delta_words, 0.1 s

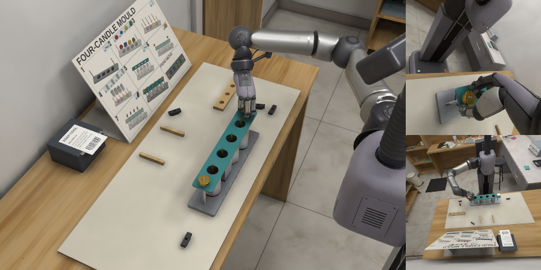R 127 942 1004, 0 100 0, 11 0 -99, 33, tips 12 17 104, 20 62 105, 5 62 106, -9 34 55. Base. Camera 1063, 0 72 69, 100 0 0

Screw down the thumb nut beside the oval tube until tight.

R right 0 tipaway 0 close 3t500502500i500498500m500496499r500500499 B500500500
